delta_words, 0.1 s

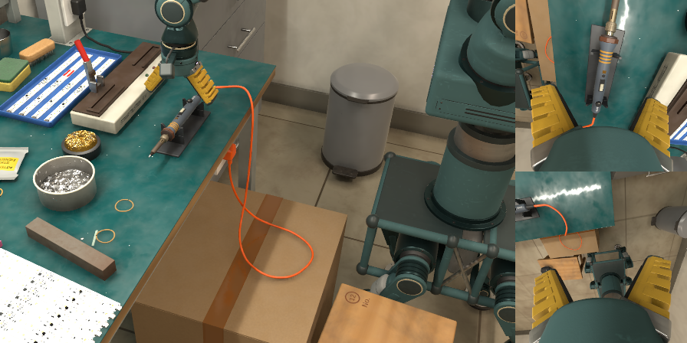R 65 513 1262, 0 100 0, 32 0 95, 87. L -132 665 1032, -1 100 0, -95 -1 32, 87. Camera 753, 2 64 77, 100 -3 0

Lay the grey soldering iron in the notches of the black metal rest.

R right 0 L up 51 tipaway 0 open 1
